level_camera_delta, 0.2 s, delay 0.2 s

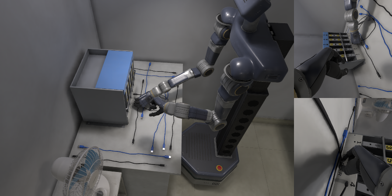R -96 1220 968, -72 59 36, -47 -2 -88, 0, tips 15 37 124, 17 59 126, 7 44 68, -9 40 60, -21 40 55. L 4 989 727, -69 72 -3, 9 5 -99, 9, tips 15 -30 124, 15 -64 126, 7 -44 74, -10 -40 66, -21 -39 60. Base. Camera 1234, -1 77 64, 100 2 0

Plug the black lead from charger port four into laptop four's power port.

R500482500500500500501t501505498i500494498m500500498r499501498l500500497 L500500500500500500501i500500500m500500500r500500500l500500500 B500500500
